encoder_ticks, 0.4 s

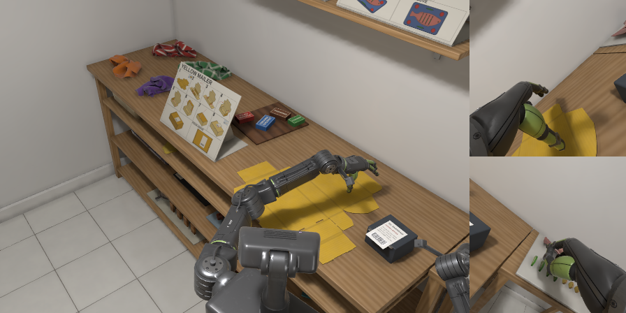R joints 75 50 -55 106 40 -81 52, 597 -267 951, 34 -4 -94, 93 -12 34, 0, tips 33 78 94, 28 107 124, 5 40 64, -10 37 59, -22 38 55. L joints 85 26 -64 58 66 -48 8, 746 143 953, 36 -14 -92, -85 35 -39, 96, tips 15 12 123, 24 -105 124, 6 -106 125, -10 -40 66, -21 -39 60. Torso joints 266. Base. Camera -479 -340 2022, 59 53 -61, 67 -75 0
2901,2622,1421,3258,2498,1124,2645,0,33,78,94,28,107,124,5,40,64,-10,37,59,-22,38,55,3018,2343,1322,2707,2794,1501,2135,96,15,12,123,24,-105,124,6,-106,125,-10,-40,66,-21,-39,60,266,0,0,2048

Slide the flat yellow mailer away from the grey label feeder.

2903,2619,1420,3259,2496,1121,2646,0,33,78,95,29,111,121,5,40,64,-10,38,59,-22,37,55,3017,2346,1323,2708,2796,1502,2133,96,15,12,123,24,-106,124,6,-106,125,-10,-40,66,-21,-39,60,266,-5,63,2033
